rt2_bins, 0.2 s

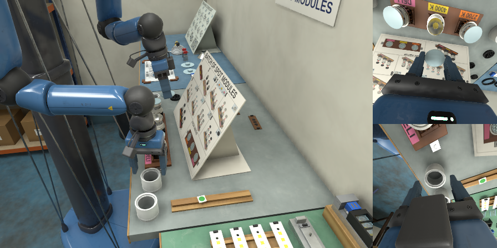R 334 -141 74, 0 0 -100, 96 27 0, 74. L 281 121 189, 14 5 -99, -47 88 -2, 48. Base. Camera 654 -628 605, -31 77 -56, 93 35 -4

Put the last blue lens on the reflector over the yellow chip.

0 128 128 128 128 128 128 53 110 112 104 129 137 128 135 128 128 128
